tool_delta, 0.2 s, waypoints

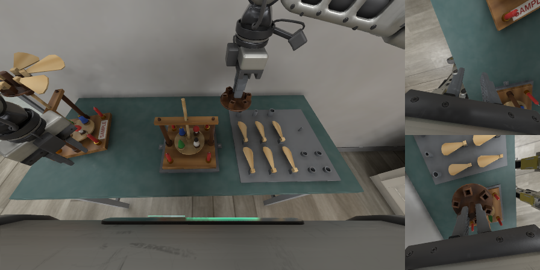R 98 247 308, 0 100 0, 0 0 -100, 15. L -360 350 161, 0 100 0, 46 0 89, 34. Base. Head 0 57. Camera 1332, 0 84 55, 100 0 0

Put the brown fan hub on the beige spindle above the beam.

R450508475500500500485 L500500500 B500500500
